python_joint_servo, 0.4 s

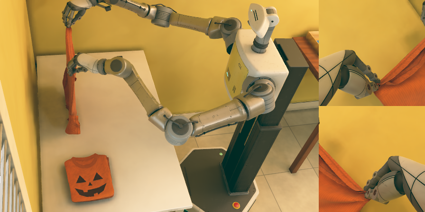R joints 64 47 -21 71 73 -50 -12, 892 -306 1228, 50 29 -82, 70 42 58, 0, tips 17 43 135, 26 54 136, 9 55 136, -11 51 132. L joints 73 34 -50 84 30 -49 47, 864 21 1227, 53 -23 -82, -75 33 -58, 0, tips 18 -47 133, 28 -57 136, 3 -51 135, -12 -50 131. Torso joints 754. Base. Camera 811 1280 2365, -18 -66 -72, -98 14 12
right.servo_j([1.110, 0.818, -0.368, 1.238, 1.279, -0.872, -0.203])
right.gripper.move(0.000)
right.move_thumb(0.017, 0.043, 0.135)
right.move_index(0.026, 0.054, 0.136)
right.move_middle(0.009, 0.055, 0.136)
right.move_ring(-0.011, 0.051, 0.132)
left.servo_j([1.276, 0.586, -0.865, 1.466, 0.518, -0.861, 0.826])
left.gripper.move(0.000)
left.move_thumb(0.018, -0.047, 0.133)
left.move_index(0.028, -0.057, 0.136)
left.move_middle(0.003, -0.051, 0.135)
left.move_ring(-0.012, -0.050, 0.131)
torso.move(0.754)
base.move(0.000, 0.000, 0.000)

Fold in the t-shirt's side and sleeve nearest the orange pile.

right.servo_j([1.088, 0.827, -0.364, 1.267, 1.288, -0.885, -0.200])
right.move_thumb(0.023, 0.084, 0.113)
right.move_index(0.019, 0.034, 0.126)
right.move_middle(0.005, 0.041, 0.129)
right.move_ring(-0.011, 0.052, 0.132)
left.servo_j([1.261, 0.592, -0.865, 1.494, 0.517, -0.876, 0.831])
left.move_thumb(0.022, -0.081, 0.115)
left.move_index(0.018, -0.032, 0.124)
left.move_middle(0.006, -0.041, 0.128)
left.move_ring(-0.012, -0.052, 0.132)
